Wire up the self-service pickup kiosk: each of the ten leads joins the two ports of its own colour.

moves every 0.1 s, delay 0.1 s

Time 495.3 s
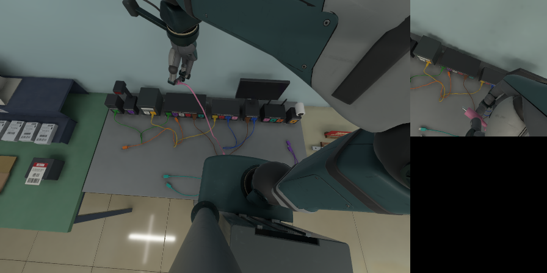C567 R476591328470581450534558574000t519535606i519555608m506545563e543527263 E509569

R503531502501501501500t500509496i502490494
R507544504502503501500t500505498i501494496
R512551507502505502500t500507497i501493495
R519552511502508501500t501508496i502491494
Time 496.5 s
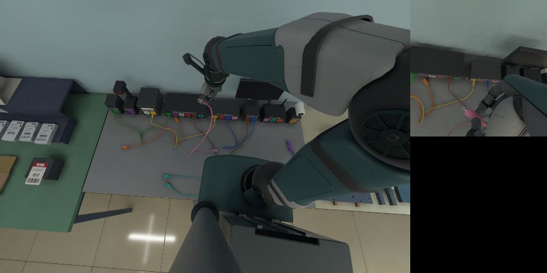C567 R494632339455582463552557563000t518535606i519556608m506545563e539527269 E509569

R538533517502515501500
R542537516502516501500t501506497i502492495
R544538514502517501500t501508496i502491494
R545538512503517501500t501509495i502490493
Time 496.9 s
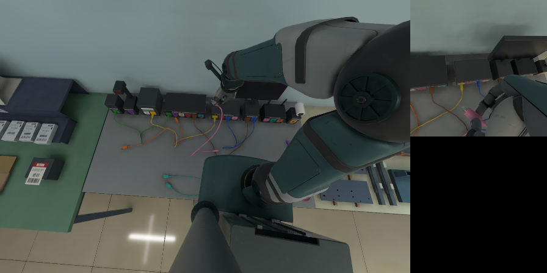C567 R506644345449582473562557554001t518535606i519556608m506545563e538528276 E509569

R546537510504517501500t501511495i502488492
R544536508505516501500t501512494
R541533507504515501500t501513494i503487491
R527521504503509500500
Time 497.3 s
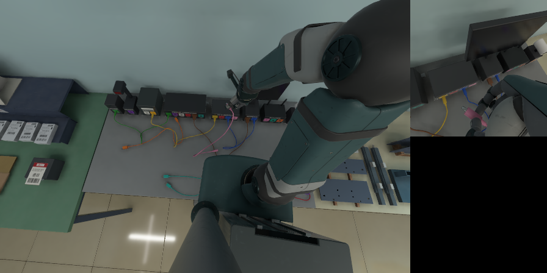C567 R525661350443582492573556539000t518535606i520556608m506545563e540530287 E509569

R515510502502504500500
R517511501502505500500t501511495i503488492
R527521501503510500500t500506497i502492495
R537531502505513500500t500505498i501493496
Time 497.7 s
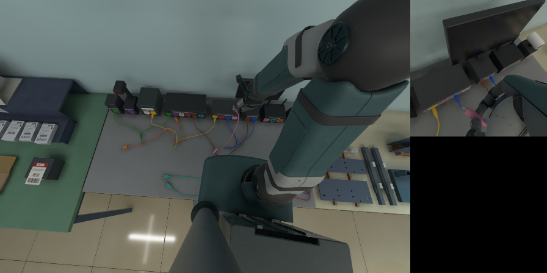C567 R533667351442582500577555533000t518535606i519556608m506545563e542532293 E509569

R543535502506515500500
R545537500506516500500t501507497i502491495
R546538497507517499500t500509496i502490493
R547538495507517499500t501510495i503489492
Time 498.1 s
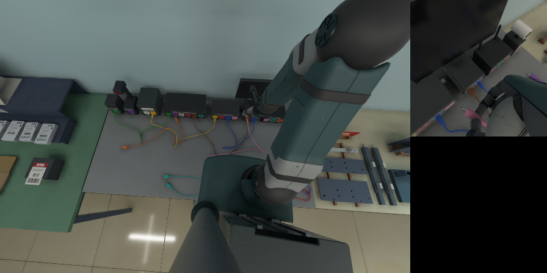C567 R549681352444581518582553520001t518534606i519555608m506545563e549539307 E509569

R547537493508517498500t501512495i503488492
R544534492508515498500t501513494i503487491
R539529491507513498500
R525517494504508498500
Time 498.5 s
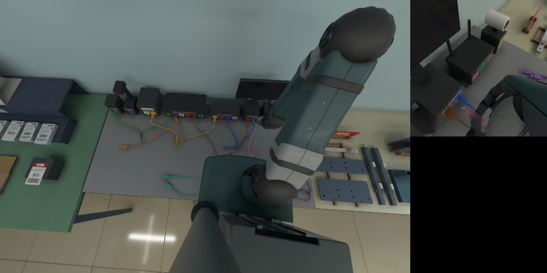C567 R564694351450579536586550508000t518535606i519555608m506545563e563552320 E509569

R514509496502504499500
R517513495504506498500t501511495i503488492
R528523492506510498500t500507497i502492494
R538532492507513497500t500506498i502493495
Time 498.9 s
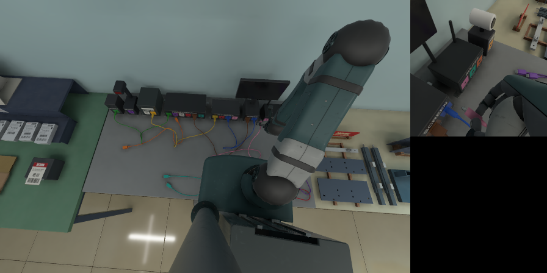C567 R575702349457577547588548501000t518535606i519555608m506545563e571559324 E509569

R539535495507513497500t500505498
R531532501506509497500t500506497i501492495
R521525509504504498500t501508496i501491494
R511517514t501510495i502490493
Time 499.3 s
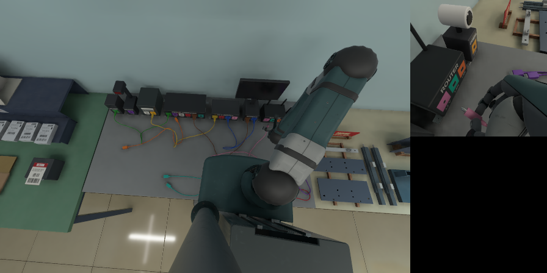C567 R588715349468574559589545492001t518534606i519556608m506545563e584576328 E509569

R505511513500499500500t500508496i501491494
R502506508t500507497i498492495
Rt502505498i496494496
hold
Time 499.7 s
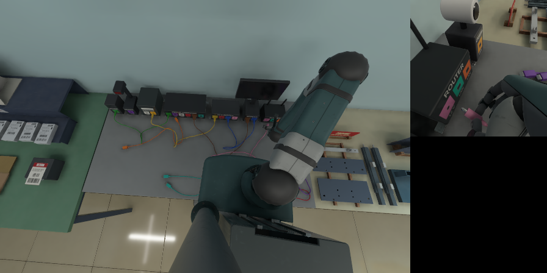C567 R590719353467574559589545493001t517534606i519556608m506545563e585582330 E509569

hold
hold
R501500503495496501500
R501500505489492502500
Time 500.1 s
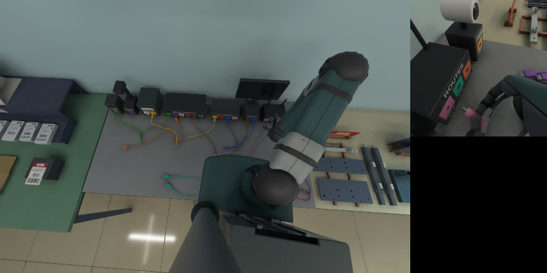C567 R590719353467574559589545493001t518534607i519555608m506545563e586582330 E509569

R501499507486490503500t500506497
R501500506486490503500t500506498
R501500506487490504500t500506497
R501500506488490504500
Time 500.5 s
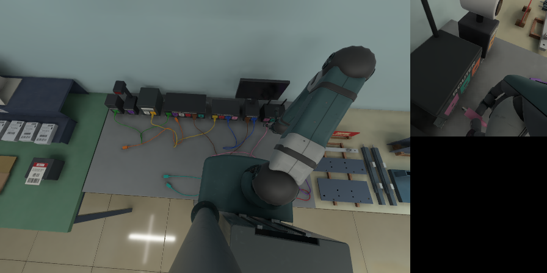C567 R590720355457581539588548497001t518534607i519556608m506545563e584577329 E509569

R501499504492493503500
hold
hold
hold
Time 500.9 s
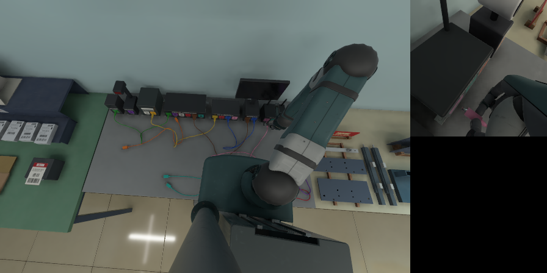C567 R590720356452583528586550499001t518534606i519556608m506545563e583575328 E509569

R500500501
R500500501501500499500
R500500501
R500500501
R500500502501499499500
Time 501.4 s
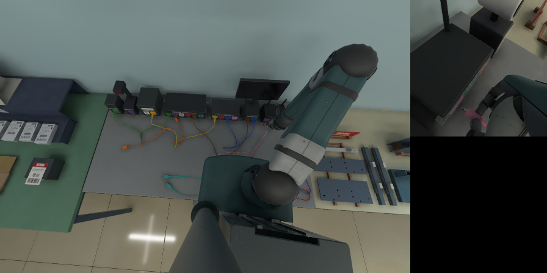C567 R590720356452583528587550500001t518534606i519556608m506545563e583575328 E509569

hold
R500500501
R500500501501500500500
R500500502
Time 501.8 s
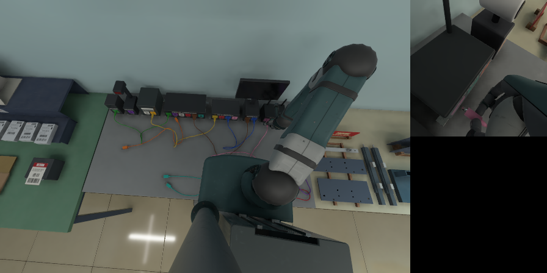C567 R590720357453583529587549501001t518534606i519556608m506545563e583575328 E509569

R500500502
R501499503500499500500
R501499504
R500499503
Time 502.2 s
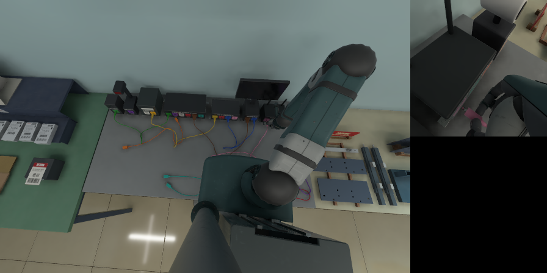C567 R590719358453583529587549501001t518534606i519555608m506545563e583575328 E509569

R500499502
R500500501
R501502502
Rt501508497i502492495
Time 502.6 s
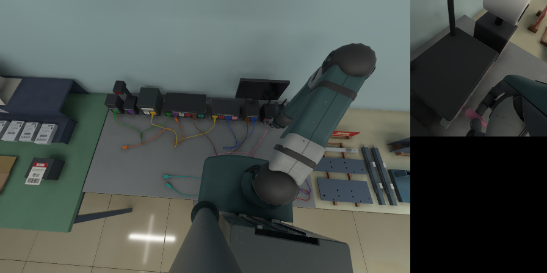C567 R590719358453583529587549502001t518534606i519556608m506545563e583575329 E509569

R500500502t501505498i501493496
R500499503t501507497i501492495
R500499504t501508496i501491494
Rt501510496i502490494
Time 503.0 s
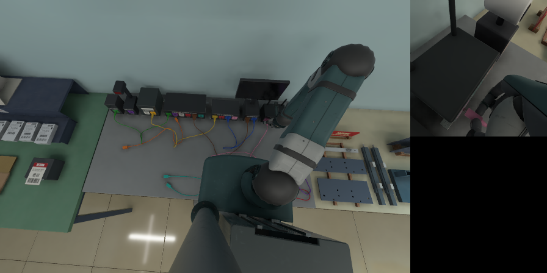C567 R590720359453583529587549502001t518534606i519556608m506545563e582576329 E509569

Rt502511495i503489493
Rt502512494i503487492
Rt502513494i503487491
Rt502515492i503485489
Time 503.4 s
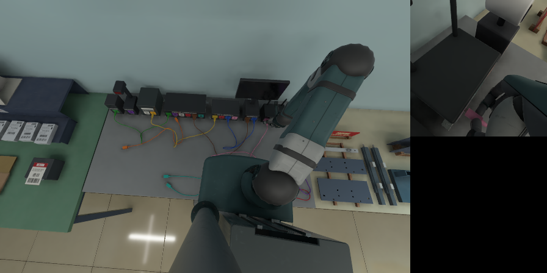C567 R590720360453583529587549502001t518535606i519556608m506545563e582576329 E509569

R500500502500499500500t503517491i504483488
hold
R500500503t503517490i504483487
R500500504
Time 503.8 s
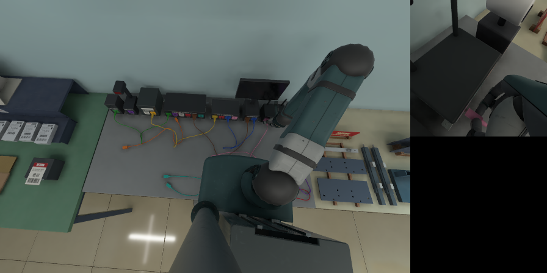C567 R590720360452583528587549502000t518535606i519556608m506545563e582576329 E509569

R501500505
R501500506
R501500507500499500500
R501500508
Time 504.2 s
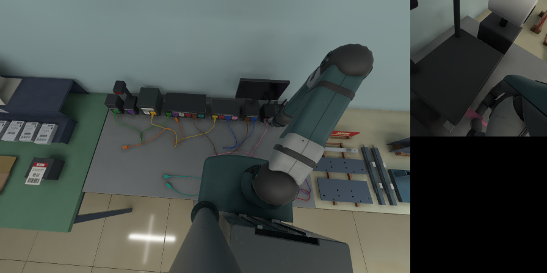C567 R590720361452583528587549502000t518535606i519556608m506545563e582576330 E509569

R501500509
R501500509
R501500509501499499500
Rt504517490i504483489
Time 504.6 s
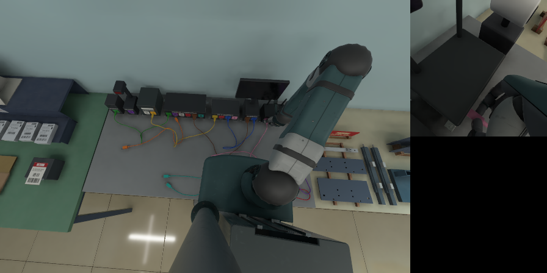C567 R590720362452583528587549503000t516535606i519556608m506545563e582576330 E509569

hold
hold
R501500502500500500500
R501500497t503513493i503487492
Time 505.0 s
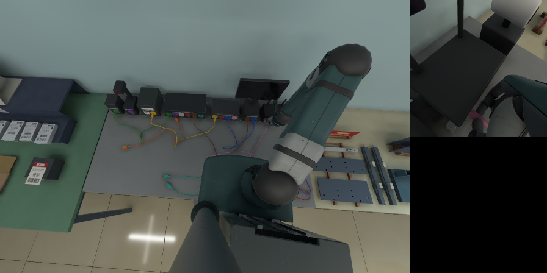C567 R590720362452583528587549503000t516535606i519556608m506545563e582576330 E509569

R501500498500500500500t501505498i501495498
Rt499499500i500501500
Rt499497500i499503500
R500500500t499495500i499505499
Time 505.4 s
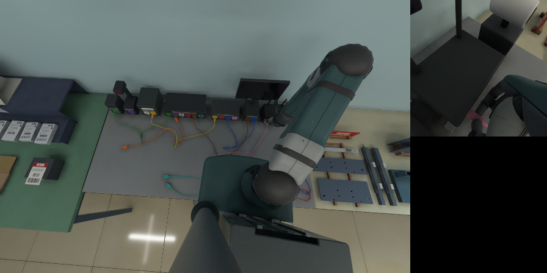C567 R590720361453583529587549503002t516534606i518557609m506545563e582576329 E509569

R501497499t500493500i499508499m500499505
R503494498500501500500t501495500m500498507
R504492497500502500500t502500500i500503500m500499509
R505490496500502500500m500500506
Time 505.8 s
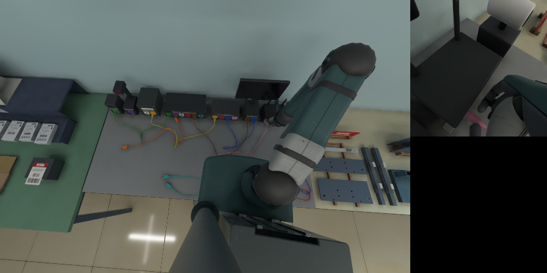C567 R591718361453583529587549502012t516527606i518565608m506543568e582575329 E509569

R507487494500502500500m500501504
R508484491500503500500
R507483491500503500500
R505485491500502500500m500500501
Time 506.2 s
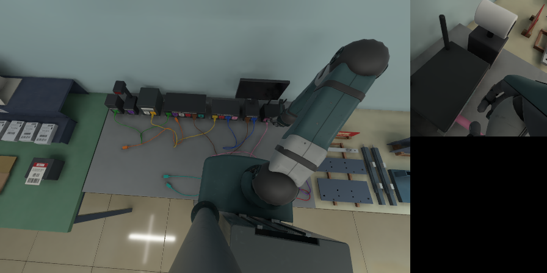C567 R594713358454583531587549499010t517529606i518565608m506544573e583570325 E509569

R505487492500502500500
R504489493500502500500
R502494496
hold
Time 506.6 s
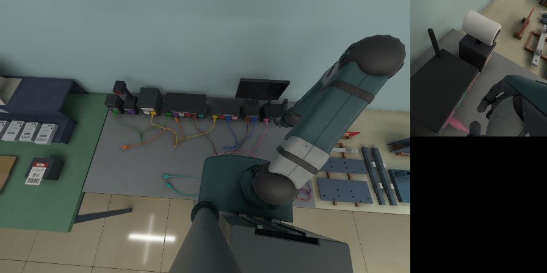C567 R596707355455583532587549497010t517530606i518565608m506544574e583565321 E509569

R500500500
hold
R498498500500499500500t500497500i499502500
R486493503500495500500
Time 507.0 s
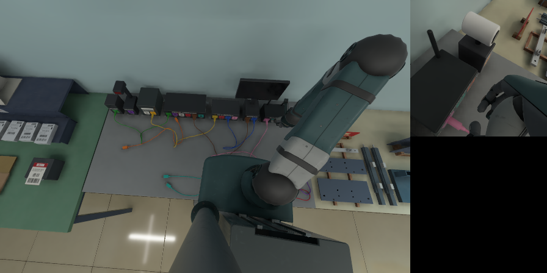C567 R596707355455583532587549496010t517530606i518565608m506544574e583564321 E509569

R472486506500490499500
R459480509501486498500
R451477509502484498500
R446476509502482498500
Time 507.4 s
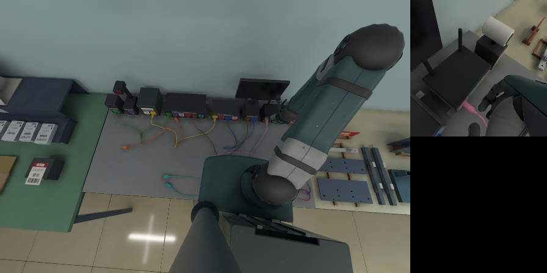C567 R583701357452584526588547510013t517527606i517566608m506544574e576559321 E509569

R444477509501481498500
R442481506501480498500
R441485503502480498500
R439489499502479498500
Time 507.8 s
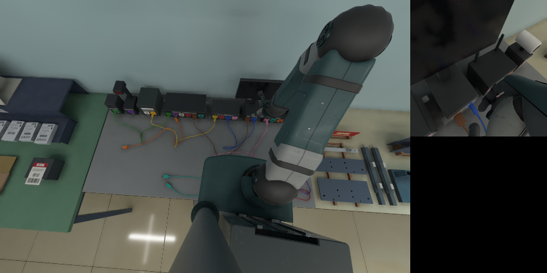C567 R562693359449585514583544535013t517527606i517567608m506544574e561551320 E509569

R440492496502479498500
R447495495502482499500
R458498494502486499500
R474499496501492500500
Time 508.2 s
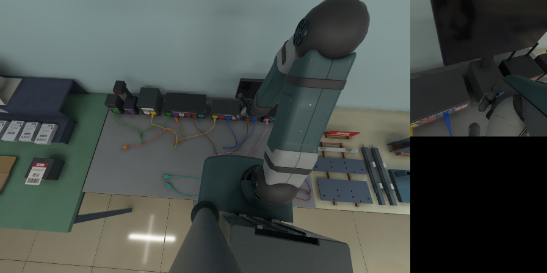C567 R540690357449586503572540557013t517527606i517567608m506544574e548547319 E509569

R484500498500495500500
R473501494501490500500
R454502489502483499500
R443504484503479499500
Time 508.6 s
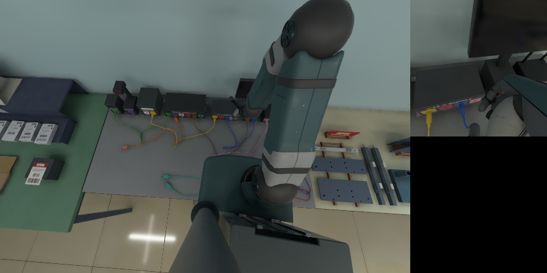C567 R530690354450587497564539567013t517527606i517567608m506544574e541547319 E509569

R442505481503478499500
R444508478502477499500
R444509475502477499500
R445512473503478500500
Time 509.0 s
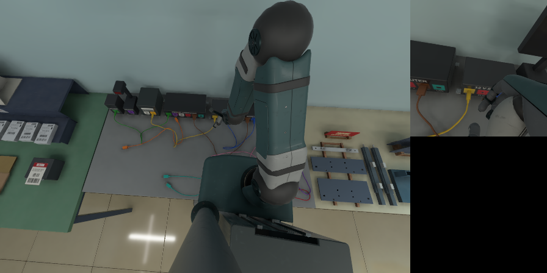C567 R508692347455588485540535585013t517527606i517567608m506544574e528549319 E509569

R448514471503479500500
R451514470503479500500
R455513472502480500500
R461512475502483500500
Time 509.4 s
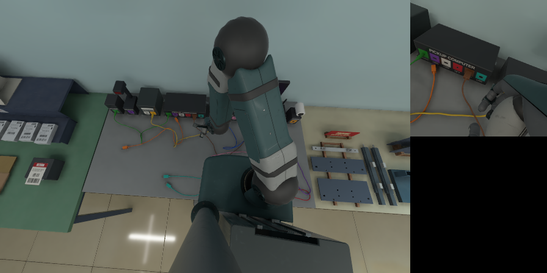C567 R489698335462589476513531594013t517527606i517567608m506544574e512554318 E509569

R469509480501487501500
R481505488501493501500
hold
R498500498
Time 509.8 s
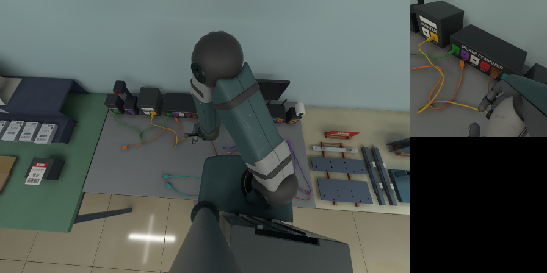C567 R479701329466590472499529596013t517527606i517567608m506544574e501558315 E509569

hold
hold
hold
B498500499
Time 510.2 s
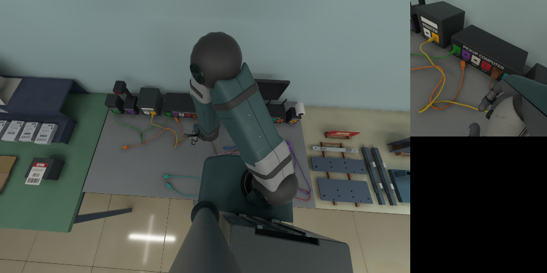C567 R478701328465590472499529596013t517527606i517567608m506544574e501558315 E509569

B491500494
B481500487
B470501480
B460501474
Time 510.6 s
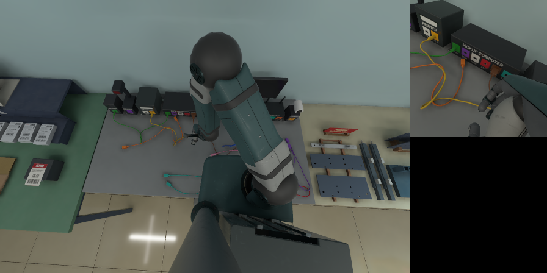C567 R478701328465589472499529596013t517527606i517567608m506544574e500558315 E509569

R501500500 B451501469
B443502464
B437502459
B432503456
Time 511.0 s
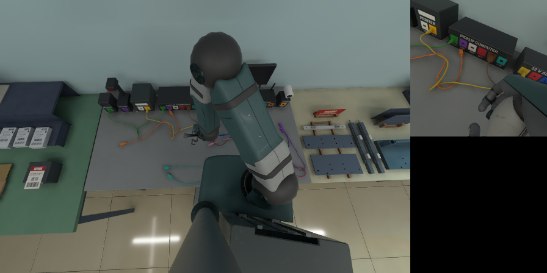C567 R478701328465590472499529596013t517527606i517567608m506544574e501559314 E509569

B429503455
B428503454
B428503455
B430503455
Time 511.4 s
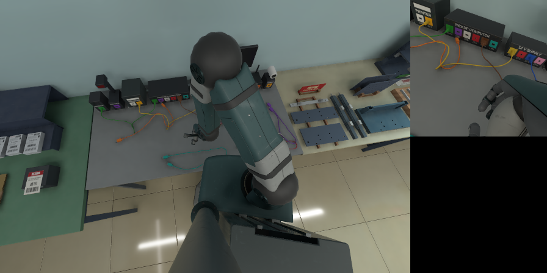C567 R478701328465590472499529596013t517527606i517567608m506544574e500559318 E509569

B433503457
B437502461
B443502465
B451502469
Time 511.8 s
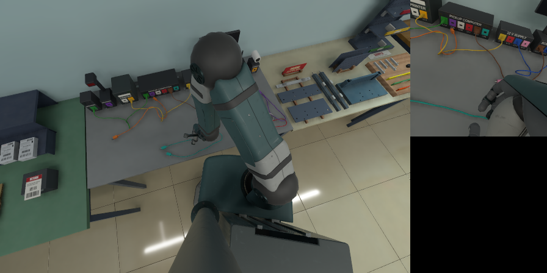C567 R478701329465590472499529596013t517527606i517567608m506544574e500559318 E509569

B460501473
B470501481
B480501488
R500500500 B490501494
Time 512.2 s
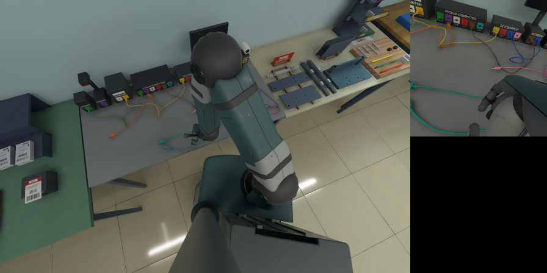C567 R479701329465590472499529596013t517527606i517567608m506544574e501559315 E509569

hold
hold
hold
hold
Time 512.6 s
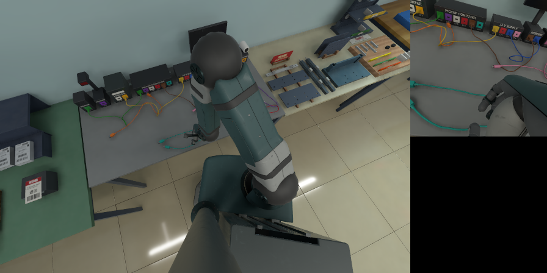C567 R479701328465590472499529596013t517527606i517567608m506544574e501559314 E509569

B500500500
B505500497
B515500490
B528499479
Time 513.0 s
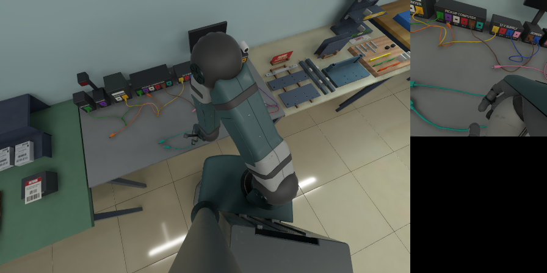C567 R479701329465590472499529596013t517527606i517567608m506544574e501558315 E509569

B540499467
R501501502 B550498460
R501500501 B559497456
B565497452
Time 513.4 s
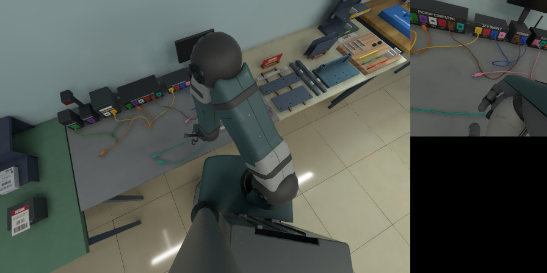C567 R479701328465590472499529596013t517527606i517567608m506544574e499559311 E509569

B569497451
B569496450
B566496451
B562497456
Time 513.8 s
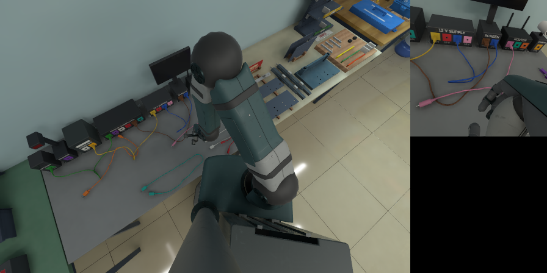C567 R479701328465590472499529596013t517527606i517567608m506544574e499558310 E509569

B555497463
B546498468
B535498476
B522499486
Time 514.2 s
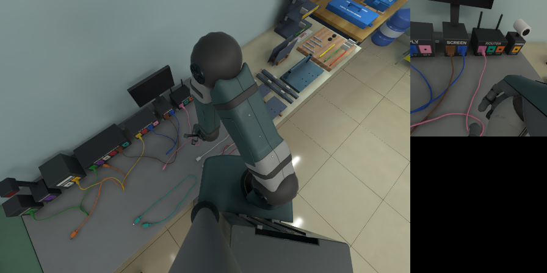C567 R479701328465589472499530596013t517527606i517567608m506544574e500558312 E509569

B510499494
hold
hold
R500500500
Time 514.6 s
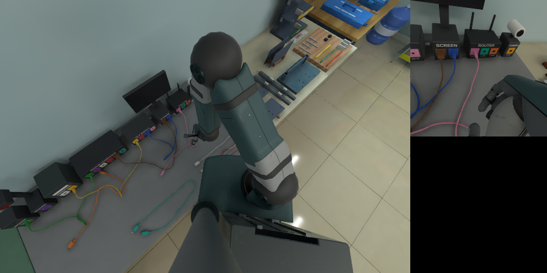C567 R479701328465590472499529596013t517527606i517567608m506544574e501558315 E509569

hold
hold
hold
E502500
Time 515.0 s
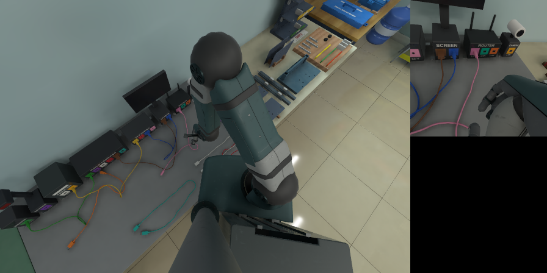C567 R479701328465590472499529596013t517527606i517567608m506544574e501558315 E509569

E515500
E542500
E576500
E610500
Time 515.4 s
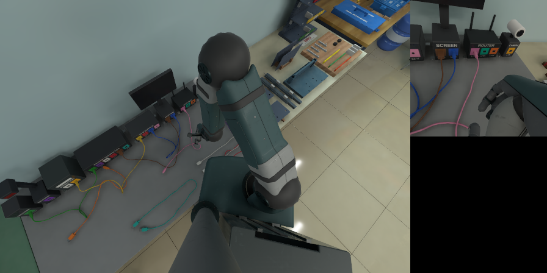C567 R486701329463590475507529595013t517527606i517567608m506544574e507559314 E513569

E636500
E651500
E654500
E644500
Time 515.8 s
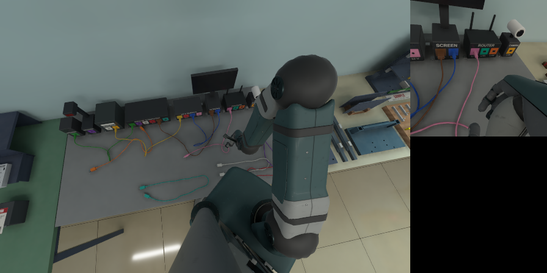C567 R527701324456590494549529582013t517527606i517567608m506544574e539558301 E540569

E623500
E591500
E555500
hold
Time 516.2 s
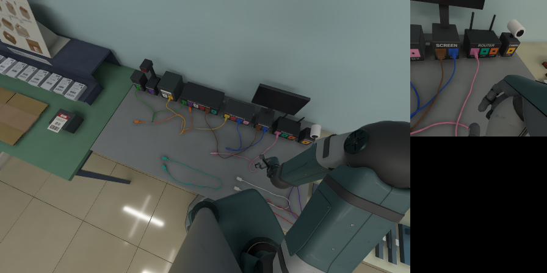C567 R568701292460590520586529542013t517527606i517567608m506544574e565558267 E573569

hold
hold
hold
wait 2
R493501512500494499500
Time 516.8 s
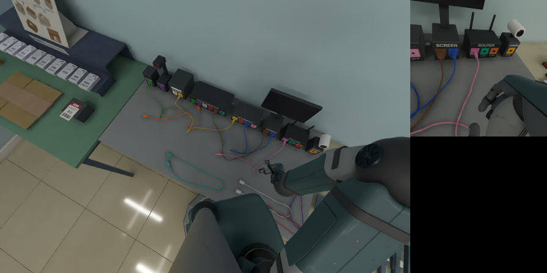C567 R571701288461590522588529537013t517527606i517567608m506544574e567558262 E577569

R486503525501488497500
R481504534501485496500
R479504536501484496500
R474503537502481495500
